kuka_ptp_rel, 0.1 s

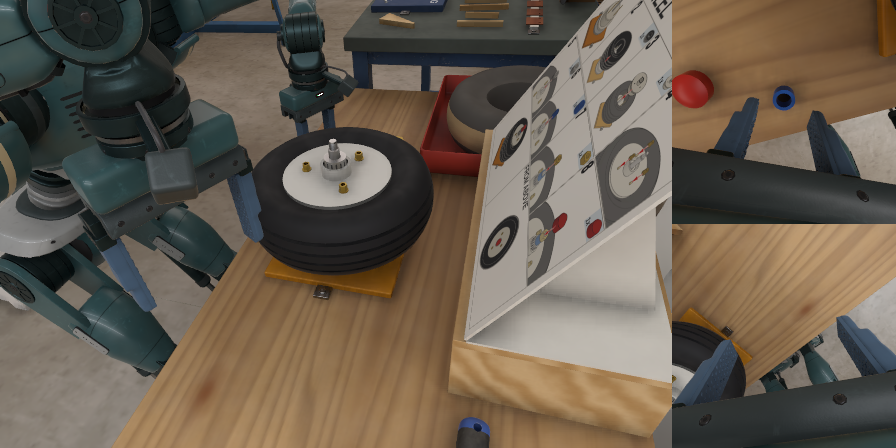R joints 132 52 -115 91 -66 99 -115, 460 -311 255, 1 0 -100, -50 -87 -1, 97. L joints 97 54 -100 125 -89 84 39, 367 194 55, 0 0 -100, -52 -86 0, 48. Torso joints 260. Base. Camera 685 -541 529, -29 70 -65, 95 30 -10

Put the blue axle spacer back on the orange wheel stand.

R: PTP_REL {A1 0.03, A2 0.08, A3 -0.01, A4 0.09, A5 -0.02, A6 -0.01, A7 0.01}
L: PTP_REL {A1 -0.36, A2 -0.32, A3 -1.70, A4 -0.22, A5 -1.29, A6 -1.56, A7 0.20}
L: GRIP(44.4)
